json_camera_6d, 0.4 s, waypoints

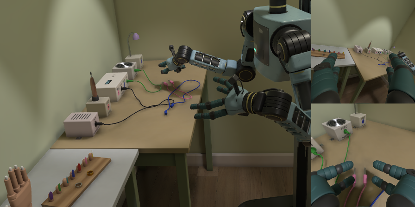R 70 -182 2138, -30 24 92, 90 -25 35, 35, tips 19 -26 110, 19 26 110, -19 26 110, -19 -26 110. L 157 -18 1210, -73 -11 67, 57 -63 52, 112, tips 19 66 131, 19 -66 131, -19 -66 131, -19 66 131. Base. Camera 1528, -11 -92 -38
{"right": {"position": [0.070, -0.182, 2.138], "rotation": [-0.318, -0.937, 0.141, 0.901, -0.252, 0.354], "gripper": 0.035, "thumb": [0.019, -0.026, 0.110], "index": [0.019, 0.026, 0.110], "middle": [-0.019, 0.026, 0.110], "ring": [-0.019, -0.026, 0.110]}, "left": {"position": [0.157, -0.018, 1.210], "rotation": [-0.365, -0.768, -0.526, 0.573, -0.631, 0.524], "gripper": 0.112, "thumb": [0.019, 0.066, 0.131], "index": [0.019, -0.066, 0.131], "middle": [-0.019, -0.066, 0.131], "ring": [-0.019, 0.066, 0.131]}, "base": [0.000, 0.000, 0.000]}

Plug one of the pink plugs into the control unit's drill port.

{"right": {"position": [0.073, -0.180, 2.144], "rotation": [-0.298, -0.944, 0.139, 0.914, -0.241, 0.328], "gripper": 0.035, "thumb": [0.019, -0.025, 0.110], "index": [0.019, 0.026, 0.110], "middle": [-0.019, 0.026, 0.109], "ring": [-0.019, -0.026, 0.110]}, "left": {"position": [0.157, -0.018, 1.209], "rotation": [-0.364, -0.769, -0.525, 0.573, -0.630, 0.524], "gripper": 0.112, "thumb": [0.019, 0.066, 0.131], "index": [0.019, -0.066, 0.131], "middle": [-0.019, -0.066, 0.131], "ring": [-0.019, 0.066, 0.131]}, "base": [0.000, 0.000, 0.000]}
